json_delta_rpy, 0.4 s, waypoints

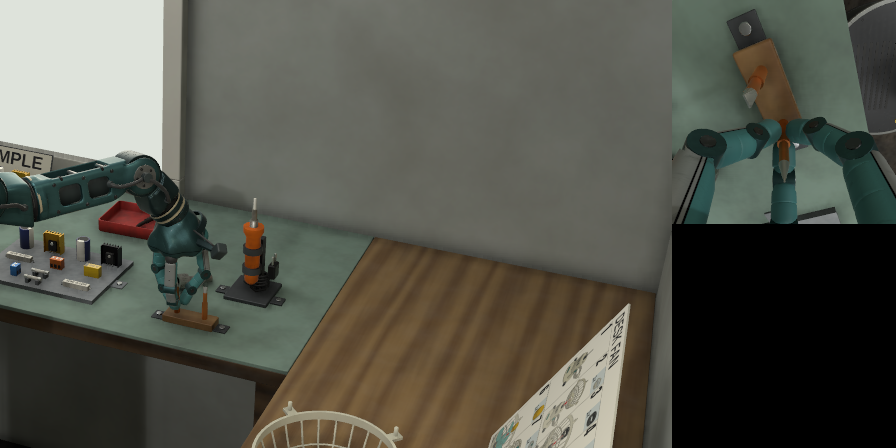R 390 -137 42, 0 0 -100, -81 58 0, 6, tips 0 -12 152, 9 5 153, -10 6 153. Camera -892 -1161 976, 78 45 -43, 53 -85 8

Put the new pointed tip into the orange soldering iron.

{"arm": {"position": {"x": 0.1, "y": -0.3, "z": 15.0}, "grip": 0.00, "thumb": {"thumb_x": 0.0, "thumb_y": 9.8, "thumb_z": -4.3}, "index": {"index_x": -12.5, "index_y": -7.2, "index_z": -7.8}, "middle": {"middle_x": 11.2, "middle_y": -6.4, "middle_z": -7.3}}}
